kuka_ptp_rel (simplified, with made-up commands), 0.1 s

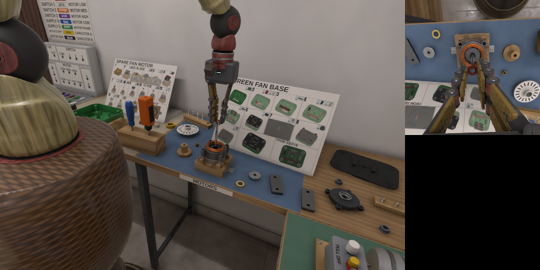R joints 43 5 37 101 1 37 -37, 385 -330 199, 0 1 -100, 11 99 1, 17. Torso joints 287. Base. Camera -242 -489 484, 83 28 -48, 33 -94 3

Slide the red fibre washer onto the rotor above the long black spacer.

PTP_REL {A1 0.03, A2 0.21, A3 0.13, A4 -0.08, A5 0.01, A6 -0.26, A7 -0.03}
GRIP(9.5)
